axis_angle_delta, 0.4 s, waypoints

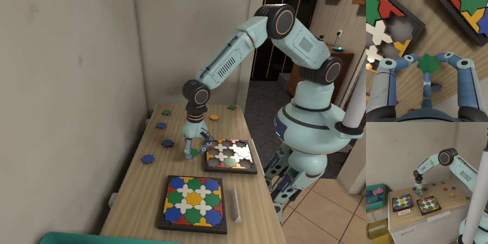R 527 288 69, 1 0 -100, 99 10 1, 46, tips 0 -30 146, 27 16 147, -27 16 146. Base. Camera 517 914 591, 7 -85 -52, -100 -8 -1

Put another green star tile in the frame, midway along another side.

position: -7.7 -3.7 -0.2; rotation: -0.06 0.05 -1.00 5.5; gripper: 3.1; thumb: 0.0 0.6 -0.2; index: -0.7 -0.4 -0.2; middle: 0.6 -0.4 -0.2
base: 0.0 0.0 0.0
